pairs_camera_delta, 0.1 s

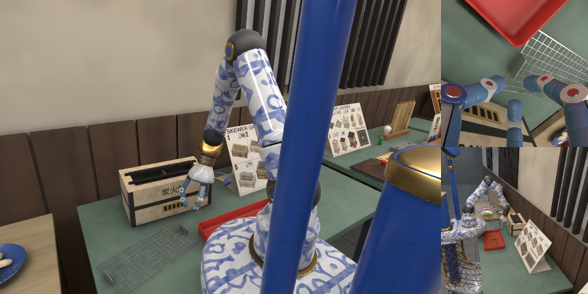R -96 199 890, -30 95 8, -59 -12 -80, 25, tips 0 -21 147, 18 10 147, -18 11 147. Base. Camera 625, 5 -92 -38

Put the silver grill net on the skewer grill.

position x=-3 y=+4 z=-2 rotation rx=+0.0 ry=+0.2 rz=+0.0 index index_x=+0 index_y=+0 index_z=+0 middle middle_x=+0 middle_y=+0 middle_z=+0 | base forward=+0 left=+0 turn_left=+0.0
